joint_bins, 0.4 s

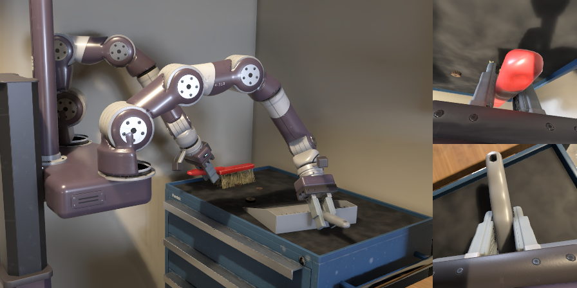R joints 10 55 15 72 130 -55 130, 503 -409 991, -17 -61 -78, -97 25 1, 26. L joints -26 -6 83 71 89 -17 -63, 476 59 1004, 58 5 -82, -8 100 0, 26. Torso joints 819. Camera -419 -1194 1435, 58 79 -21, 81 -59 2

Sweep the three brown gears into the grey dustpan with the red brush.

128 128 128 128 128 128 128 0 121 132 129 121 112 141 122 0 128
